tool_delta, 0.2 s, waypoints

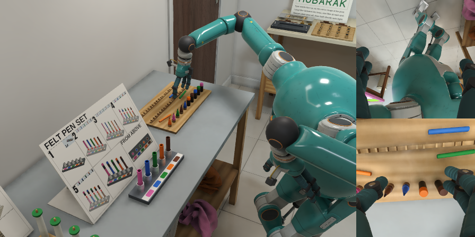R 8 798 1410, -12 99 7, 47 -1 88, 83, tips 0 -50 146, 12 49 147, -12 49 147. L 304 677 694, 31 91 28, -68 1 73, 126, tips 0 75 145, 12 -74 147, -12 -74 147. Base. Camera 888, 0 56 83, 100 0 0

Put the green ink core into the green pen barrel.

R513548510500490502501t500500500i500500500m500500500 L500500500500500500500 B500500500
